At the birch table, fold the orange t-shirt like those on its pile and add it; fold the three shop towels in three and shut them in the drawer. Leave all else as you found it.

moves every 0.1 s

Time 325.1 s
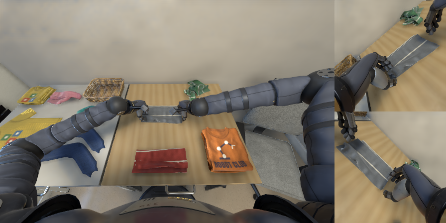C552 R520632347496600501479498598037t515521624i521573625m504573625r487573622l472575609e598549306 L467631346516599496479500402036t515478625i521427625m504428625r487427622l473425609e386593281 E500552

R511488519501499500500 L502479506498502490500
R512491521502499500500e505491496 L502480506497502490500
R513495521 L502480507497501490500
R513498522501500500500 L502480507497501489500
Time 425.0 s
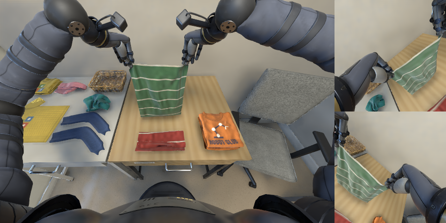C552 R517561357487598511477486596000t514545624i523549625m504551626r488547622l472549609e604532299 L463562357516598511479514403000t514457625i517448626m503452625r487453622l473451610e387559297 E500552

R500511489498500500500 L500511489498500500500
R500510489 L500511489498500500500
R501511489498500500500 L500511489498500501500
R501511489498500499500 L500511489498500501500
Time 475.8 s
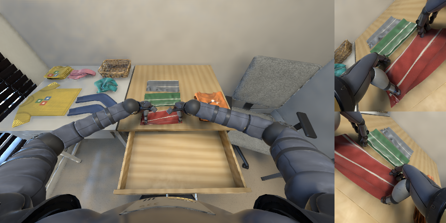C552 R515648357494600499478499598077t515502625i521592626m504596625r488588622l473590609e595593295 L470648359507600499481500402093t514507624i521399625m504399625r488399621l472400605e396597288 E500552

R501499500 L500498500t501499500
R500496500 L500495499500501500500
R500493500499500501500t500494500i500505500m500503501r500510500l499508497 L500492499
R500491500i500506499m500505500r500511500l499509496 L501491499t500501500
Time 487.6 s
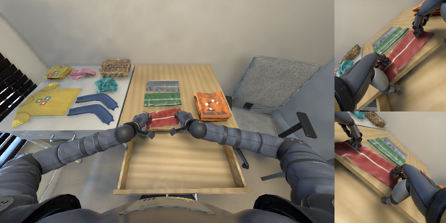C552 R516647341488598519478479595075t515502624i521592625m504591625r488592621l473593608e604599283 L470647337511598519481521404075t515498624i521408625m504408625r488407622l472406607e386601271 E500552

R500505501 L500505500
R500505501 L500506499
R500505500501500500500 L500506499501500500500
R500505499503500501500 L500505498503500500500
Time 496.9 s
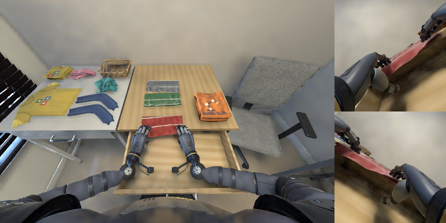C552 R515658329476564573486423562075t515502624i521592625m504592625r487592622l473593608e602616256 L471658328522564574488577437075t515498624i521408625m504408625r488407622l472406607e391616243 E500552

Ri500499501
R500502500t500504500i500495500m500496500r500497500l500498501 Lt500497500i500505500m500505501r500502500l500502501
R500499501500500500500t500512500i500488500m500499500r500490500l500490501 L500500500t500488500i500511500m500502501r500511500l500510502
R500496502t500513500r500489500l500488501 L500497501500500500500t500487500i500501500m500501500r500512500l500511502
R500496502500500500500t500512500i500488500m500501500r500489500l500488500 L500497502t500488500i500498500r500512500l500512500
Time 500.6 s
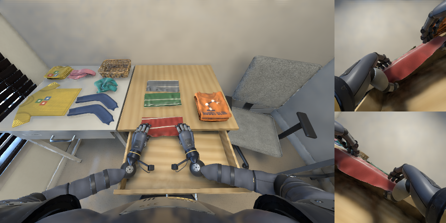C552 R515653332475558578487419557039t515520624i521574625m504574625r488575621l473576609e601616257 L471655332523558578488581443065t515493625i521412625m504413625r487414622l472413610e392617244 E500552

L500500504i500501500
R500500502 L499501505
L500501505
R500500502 L500500504
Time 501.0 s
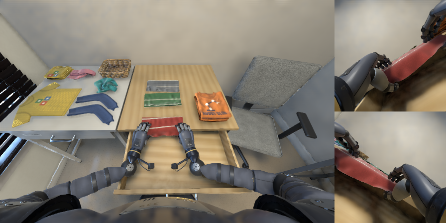C552 R515653333475558578487419556039t515520624i521574625m504574625r488575621l473576609e601617258 L471655334523558578489581443065t515493624i521413625m504413625r487413622l473411609e393617245 E500552

L500500504501500499500
R500500501501500501500 L500500504
hold
R500500500500500500500
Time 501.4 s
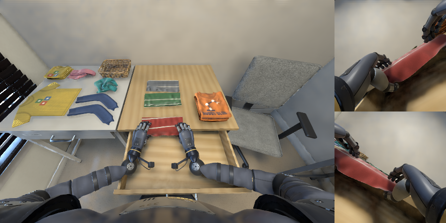C552 R515653334475557578487418556039t515520624i521574625m504574625r488575621l473576609e601617258 L471655335523557579489582444065t515493624i521413625m504413625r487413622l473411609e393617246 E500552

R500500500
hold
Rt500504500i500495500m500495500r500495500l500496500 Lt500495500i500506500m500505500r500504500l500503500
R500499499 L500499499
R500497498t500504500i500495500m500495500r500495500l500496500 L500498498i500505500m500505500r500504500l500503500
R500497498t500504500i500495500m500495500r500495500l500496500 L500497498t500496500i500505500m500505500r500505500l500504500
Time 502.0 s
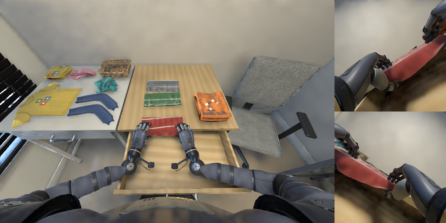C552 R515652333475557578487418556031t515523624i521569625m504569625r488570621l473572609e601616258 L471655335523557579489582444055t515489625i521419625m504418625r487417622l473414609e393617246 E500552

R500498498i500495500m500495500r500495500l500495500 L500497498t500496500i500505500m500505500r500505500l500504500
R500498498t500503500i500495500m500495500r500495500l500495500 L500497497t500496500i500505500m500505500r500505500l500504500
R500497498t500503500i500495500m500495500r500495500l500495500 L500497497t500496500i500505500m500505500r500505500l500503500
R500497498t500504500i500495500m500495500r500495500l500495500 L500498498t500496500i500505500m500505500r500506500l500504500
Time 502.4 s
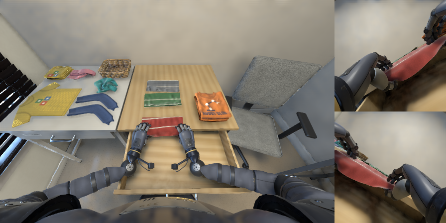C552 R515651332475557578487418556021t515527624i521563625m504563625r488564621l473566609e602616257 L471653334523557579489582444045t515484625i521425625m504424625r487423622l473420610e392617245 E500552

R500497498i500495500m500495500r500495500l500494500 L500498498t500496500i500505500m500505500r500506500
R500497499t499504500i500495500m500495500r500495500l500494500 L500497498t500496500i500505500m500505500r500506499l500503500
R500498499t499504500i500495500m500495500r500495500l500494500 L500497498t500495500i500505500m500505500r500506499l500504500
R500498498t500504500i500494500m500495500r500495500l500494500 L500498498t500495500i500505500m500505500r500506500
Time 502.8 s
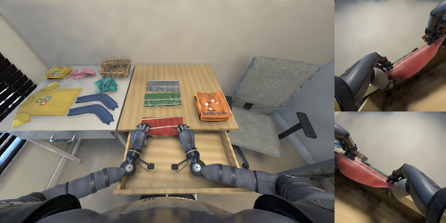C552 R515650332475557578487418556011t515531624i521557626m504557626r488557622l472559610e602616257 L471652333523557579489582444033t515479625i521431625m504431625r487430621l473424610e392616245 E500552

R500498498t500505500i500494500m500494500r500495500l500494500 L500498498t500495500i500505500m500505500l500504500
Rt500505500i500494499m500494499r500495500l500494500 L500497498t500495500i500505500m500505500r500505500l500504500
Rt500505500i500493499m500494500r500495500l500494500 L500497498t500495500i500505500m500505500r500505500l500504500
Rt500506500m500494500r500495500 L500497498t500495500i500505500m500505500r500505500l500505500
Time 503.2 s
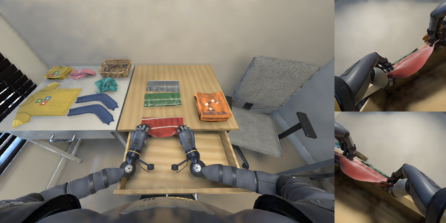C552 R515650331475557578487418556003t515534625i521551626m504552626r488551622l472551610e602616257 L471651332523557579489582444021t515474625i521438625m504437625r487437622l472429610e391616244 E500552

Rt500508499r500496500 L500497498t500495500i500505500m500505500r500505500l500505500
Rt500510497i499496499m501496498 L500498498t500495500i500505500m500505500r500505500l500505500
Rt501519494i499491497m501493496 L500498498t500494500i500505500m500505500r500505500l500506500
Rt502526490i498487495m501491495 L500498498t500494500i500505500m500506500r500505500l500506500
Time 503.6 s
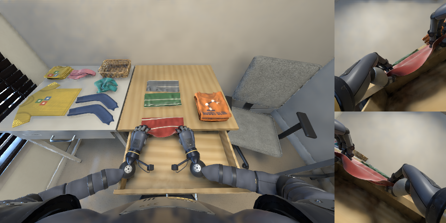C552 R514649331475557578487418556001t515535625i522550626m504551627r487548622l472549610e602616257 L471650331523557579489582444009t515468625i521444626m504443626r487443622l472436610e391616244 E500552

L500498498t500494500i500506500m500506500r500506500l500506500
Lt500494500i500506500m500506500r500506500l500506500
Lt500493499i500507498m500506499r500506500l500506500
Lt500491499m500507499r500505500l500506500
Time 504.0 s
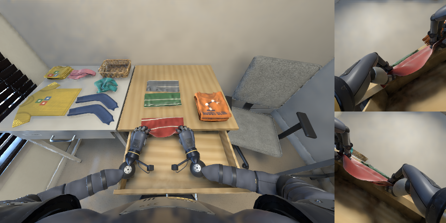C552 R514649331475557578487418556000t515535625i520550625m504551627r487548622l472549610e602616257 L471649330523557579489582444002t515465626i521449626m504448627r487450622l472443610e390616243 E500552

Lt500491498m500504498l500508500
Lt501482495i499507498m500506497
Lt502474491i499511496m501508496
Lt503471489i498513494m501509495
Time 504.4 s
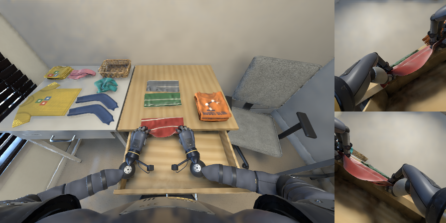C552 R514649331475557578487418556000t515535625i520550625m504551627r487548622l472549610e602616257 L471649330523557579489582444000t515464626i522450626m503449627r487452623l472451610e390616243 E500552

hold
hold
Lm501508496
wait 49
R501499501498500499500 L501499501498500501500
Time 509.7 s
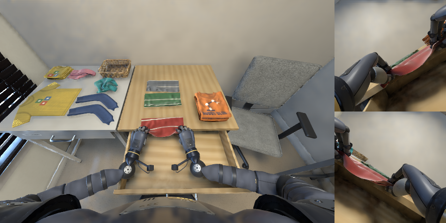C552 R514649331475557578487418556000t515535625i520550625m504551627r487548622l472549610e602616257 L471649330523557579489582444000t512463626i517449626m504449627r487452623l472451610e390615243 E500552

R501495500496500499500 L501496501495500501500
R500489500494501499500 L502491500493500501500
R500485500492501498500i499487495 L502486499493500501500
R500484500491500498500 L500485500492500502500
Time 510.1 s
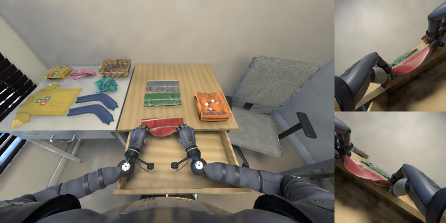C552 R515645331477564573486423563000t515536625i520550625m504550627r488547622l472549610e605614257 L472646330522564574488577437000t512463626i517449626m504449626r487453622l472451610e388614243 E500552

R500485500491500498500 L500486500491500502500
R500486500492500498500 L501486500492500501500
R500485500492500498500e504493510 L501485500492500501500
R500485499492500498500e503492512 L500485500491500502500
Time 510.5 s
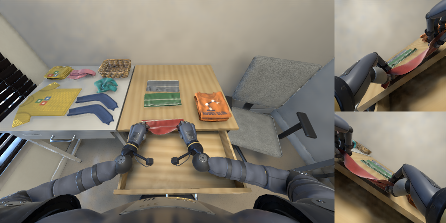C552 R515639331479574564484433572000t515536625i520550625m504550627r488547622l472549610e607611260 L472640330520574564486567427000t512463626i517449625m504449626r487453622l472451610e386611246 E500552

R499487499491500498500 L500486499491500502500
R500488498491500498500 L500487498492500502500
R500487497491500498500 L501487497492500502500
R501487496492500498500 L501488496491500502500
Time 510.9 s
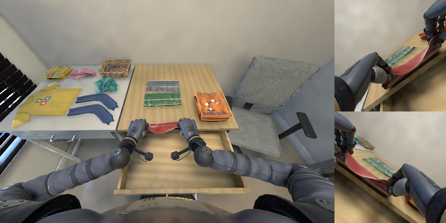C552 R515633329481583553482444581000t515536625i520550625m504550627r488547622l472549610e608608265 L472634328518582554484557419000t512463626i517449625m504449626r487453622l472451610e384609251 E500552

R501489494492500498500 L501489494491500502500
R501492494491500498500 L501491494491500502500
R502493494491500498500 L502493494491500502500
R505494492492501498500 L506495492492501501500e503499513
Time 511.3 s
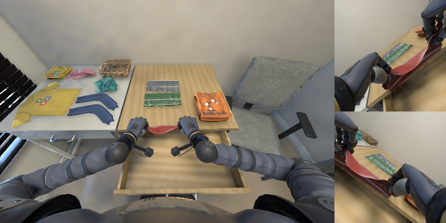C552 R515630326484589542480456587000t515536625i520550625m504550627r488547622l472549610e608606268 L473630325515589542482544412000t512463626i517449625m504449626r487453622l472451610e384607256 E500552

R508497490492501497500 L510497490492501501500e506502513
R512498491493501497500 L512498490492501502500
R515498492494501498500 L515498492493501502500
R516500495494502498500 L517499495495501501500
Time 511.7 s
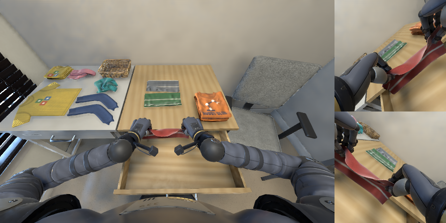C552 R520629322488594532480466592000t515536625i520550625m504550627r488547622l472549610e611603269 L478630321514594531480533408000t512463626i517449625m504449626r487453622l472451610e389610262 E500552

R517500498495502498500 L517500498496501501500
R517501499497502498500 L517501499497501500500
R517501499499502499500e514487494 L517501499498501500500
R517502499499502499500 L517502499499501500500
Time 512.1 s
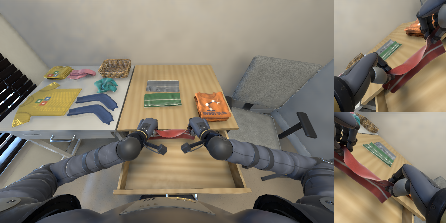C552 R528629321491596528483471594000t515536625i520550625m504550627r488547622l472549610e616598266 L486630320514595526478529407000t512463626i517449625m504449626r487453622l472451610e397614266 E500552

R517503500 L517503500499502500500
R517503500499501499500 L517503500
R517503500 L517503500499501500500
R517503500499502499500 L517503500e516504508
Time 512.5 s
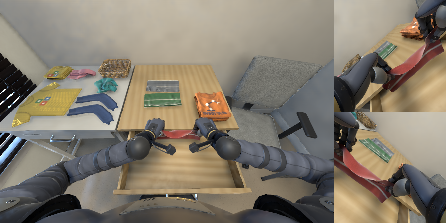C552 R536630321492596527484473595000t515536625i520550625m504550627r488547622l472549610e622593262 L493631320514596525476528407000t512463626i517449625m504449626r487453622l472451610e405618269 E500552

R518504500 L517503500499501500500
R517504500 L517503500
R517503500499501499500 L517504500499501500500
R517504500499502499500 L517503500499501500500
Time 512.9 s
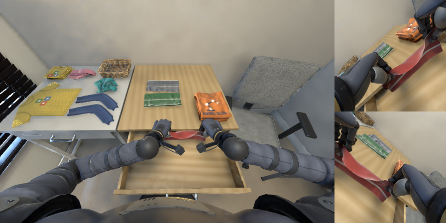C552 R543632321494597525486474595000t515536625i520550625m504550627r488547622l472549610e626587257 L501633320514596523475526407000t512463626i517449625m504449626r487453622l472451610e412620272 E500552

R517505500499502499500 L516504500499501500500
R517505500500502499500 L516505500499501499500
R516504501500502499500 L516505501
R516505501 L516505501500501500500
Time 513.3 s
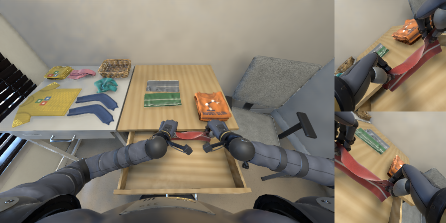C552 R551634321496597525488475596000t515536625i520550625m504550627r488547622l472549610e630582253 L508635320515596522474525407000t512463626i517449625m504449626r487453622l472451610e419622273 E500552

R516506501500501499500 L516505501e513502505
R516507501500502499500 L516506501500501500500e512501504
R516507501500502499500 L516507501500501499500e512502502
R516507501 L516507501
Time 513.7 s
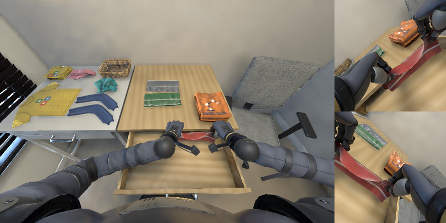C552 R558637321498597525490475596000t515536625i520550625m504550627r488547622l472549610e632577250 L516638320516596522473525407000t512463626i517449625m504449626r487453622l472451610e425623274 E500552

R515507501500502499500 L515507501
R515508502500502499500 L515508502500501500500
R515509502500502498500 L514509502
R514510502500502498500 L514509502500501499500
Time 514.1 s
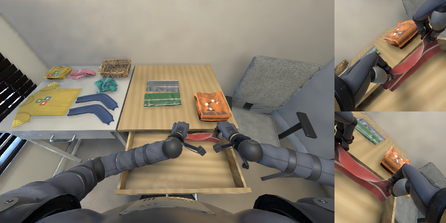C552 R565641322500597525492475596000t515536625i520550625m504550627r488547622l472549610e633574247 L523642321516596521472525407000t512463626i517449625m504449626r487453622l472451610e431624275 E500552

R512511501501502499500 L512511501500501499500
R511513501 L510513501
R509514501500501499500 L508514501
R506512501 L506512501
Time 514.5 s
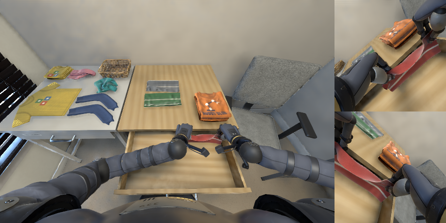C552 R570647323502597526494474596000t515536625i520550625m504550627r488547622l472549610e634574246 L528647322517596521471526408000t512463626i517449625m504449626r487453622l472451610e434625274 E500552

R503509501 L503509501e501499501
L501504500
R500501500
L499500500
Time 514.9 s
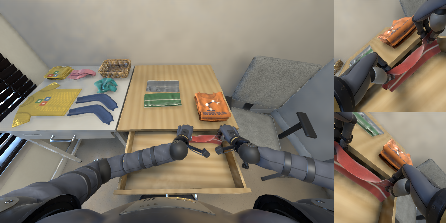C552 R571649323503597526494474597000t515536625i520550625m504550627r488547622l472549610e633575246 L529650322518596521471526408000t512463626i517449625m504449626r487453622l472451610e434625274 E500552

hold
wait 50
R500502500 L500502500
R500504500 L500504500
R500505500 L500506500
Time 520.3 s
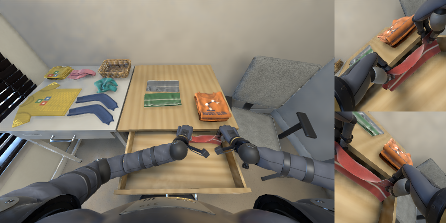C552 R571650323503597526494474596000t515536625i520550625m504550627r488547622l472549610e633576246 L529651322517596521471526408000t512463626i517449625m504449626r487453622l472451610e434625274 E500552

R499505500500499501500 L500506500
R499506500 L499505500
R500506500500500500500 L499505500
R500505500 L500506499
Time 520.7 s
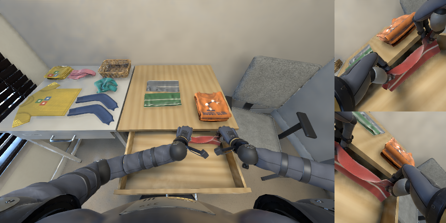C552 R571653323502597526494474596000t515536625i520550625m504550627r488547622l472549610e633577246 L528653322517596521471526408000t512463626i517449625m504449626r487453622l472451610e434625273 E500552

R499505500 L500506499
R500505500 L500505500
R500505499 L499505501
R500506500 L499505500
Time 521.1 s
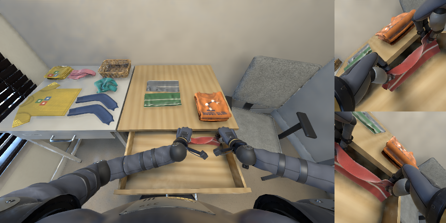C552 R571655323502597526494474596000t515536625i520550625m504550627r488547622l472549610e632579246 L528656322518596521471526408000t512463626i517449625m504449626r487453622l472451610e434626272 E500552

R500506500e500501503 L500505499
R500505499 L500506499
R500504498501500500500 L500505498
R500505497 L500505497501501500500
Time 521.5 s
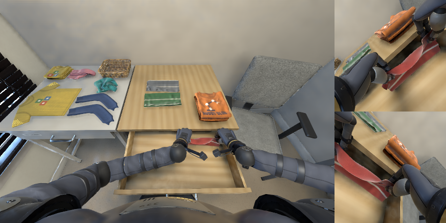C552 R571657322502596526494474596000t515536625i520550625m504550627r488547622l472549610e632579247 L528658322518596521471526408000t512463626i517449625m504449626r487453622l472451610e434626271 E500552

R500505497 L500505497
R500504497501500500500 L499505497501500500500
R500504496 L499504496
R500504496501500500500 L500503495501500499500
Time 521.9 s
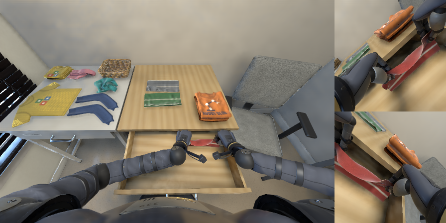C552 R571659321502596528494473596000t515536625i520550625m504550627r488547622l472549610e632580246 L528660320518596523471527408000t512463626i517449625m504449626r487453622l472451610e433627269 E500552

R500503495501500500500 L500503496
R500503495501500500500 L499503496501500500500
R500502495501500500500 L499503495501500500500
R500502495501500500500 L500502494
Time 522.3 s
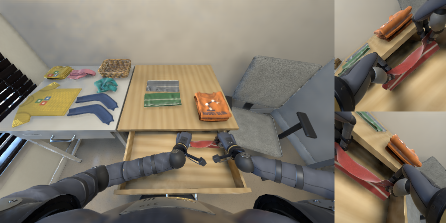C552 R571661319501596529494471596000t515536625i520550625m504550627r488547622l472549610e631581245 L528661318519595524471529409000t512463626i517449625m504449626r487453622l472451610e432628267 E500552

R500502494502500500500 L500501494501500499500
R500502494 L500501494502500499500e498500498
R500502495501500500500 L500502494
R500502495 L500502495501500500500
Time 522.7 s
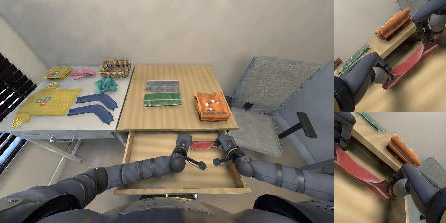C552 R571662317501595531494469595000t515536625i520550625m504550627r488547622l472549610e632581244 L528662316519595526471531409000t512463626i517449625m504449626r487453622l472451610e432628266 E500552

R500502495501500500500 L500503495
R500502494 L500503495501500500500
R500503494501500500500 L500502495
R500502495502500501500 L500502495501500499500
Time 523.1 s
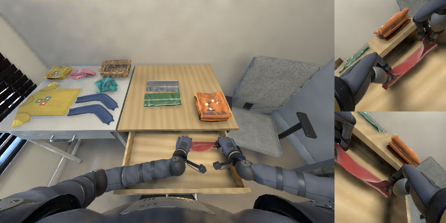C552 R571663314501595533494468594000t515536625i520550625m504550627r488547622l472549610e632581243 L528663314519594527471532410000t512463626i517449625m504449626r487453622l472451610e432629264 E500552

R500502495 L500503495502500499500
R500503495501500500500 L500503495
R500503495502500500500 L500503494501500500500
R500503495 L500503495502500500500
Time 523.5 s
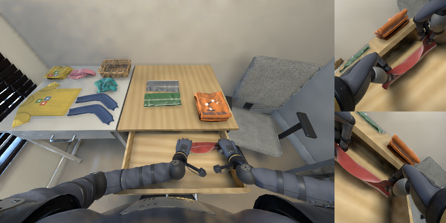C552 R571664312501594535494465593000t515536625i520550625m504550627r488547622l472549610e631582241 L529665311520593529472534411000t512463626i517449625m504449626r487453622l472451610e431629262 E500552

R500503495501500500500 L500503495
R500503495501500500500 L499503495501500499500
R500503495502500500500 L499503495501500499500
R500504495 L500503495502500500500
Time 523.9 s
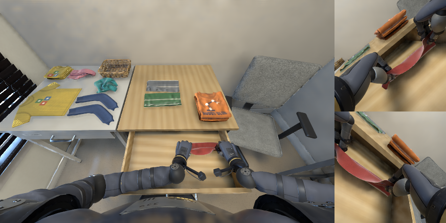C552 R571665310501593537494463593000t515536625i520550625m504550627r488547622l472549610e631583240 L528666309521593531472537411000t512463626i517449625m504449626r487453622l472451610e431630260 E500552

R500504495501500500500 L500504495
R500503495502500500500 L500503496501500499500
R500503495 L500503496501500499500
R500503495501500500500 L500503495502500500500
